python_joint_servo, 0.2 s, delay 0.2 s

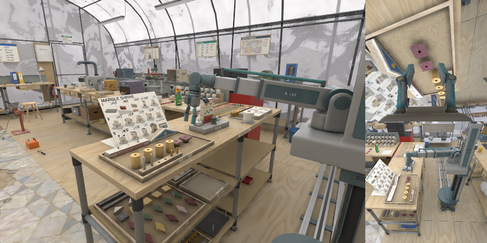R joints -21 97 88 88 9 -90 -53, 649 272 1006, 5 19 -98, -97 26 0, 56. Torso joints 661. Base. Camera -16 1086 1294, 64 -72 -27, -75 -66 0
arm.servo_j([-0.373, 1.695, 0.088, 0.088, 0.156, -1.578, -0.927])
arm.gripper.move(0.056)
torso.move(0.661)
base.move(0.000, 0.000, 0.000)

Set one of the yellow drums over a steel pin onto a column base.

arm.servo_j([-0.537, 1.673, 0.113, 0.114, 0.136, -1.534, -0.778])
